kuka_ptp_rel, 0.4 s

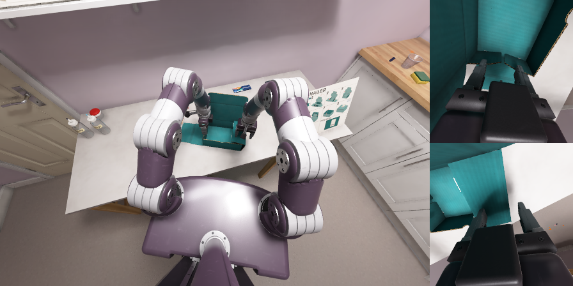R joints -14 38 32 83 0 27 15, 462 -88 105, 1 0 -100, -2 -100 0, 70. L joints -7 47 25 80 0 27 -82, 495 137 86, 1 0 -100, -100 -1 -1, 63. Torso joints 806. Base. Camera 3 9 843, 46 7 -88, 14 -99 0

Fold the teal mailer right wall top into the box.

R: PTP_REL {A1 0.47, A2 12.00, A3 -3.57, A4 -9.32, A5 4.07, A6 10.33, A7 -3.89}
L: GRIP(64.0)
